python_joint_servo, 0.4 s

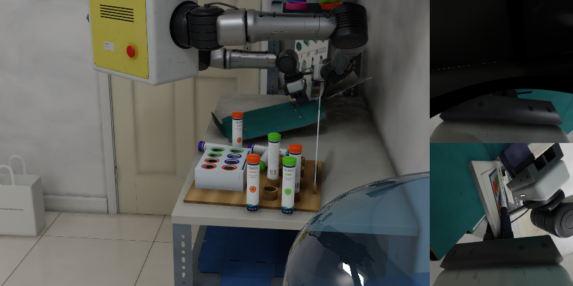R joints 95 50 -127 96 -128 -15 41, 612 -210 1042, 55 76 -35, -77 62 13, 3. L joints 61 -7 -72 56 49 -68 1, 607 -151 928, 26 -27 -93, -84 -54 -8, 0. Torso joints 419. Base. Camera -1097 -1389 1528, 67 66 -34, 70 -71 0
right.servo_j([1.655, 0.881, -2.212, 1.668, -2.226, -0.265, 0.716])
right.gripper.move(0.003)
left.servo_j([1.060, -0.125, -1.250, 0.969, 0.857, -1.191, 0.014])
left.gripper.move(0.000)
torso.move(0.419)
base.move(0.000, 0.000, 0.000)

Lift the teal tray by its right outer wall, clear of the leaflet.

right.servo_j([1.667, 0.871, -2.221, 1.671, -2.218, -0.234, 0.729])
right.gripper.move(0.000)
left.servo_j([1.061, -0.132, -1.245, 0.951, 0.872, -1.191, 0.000])
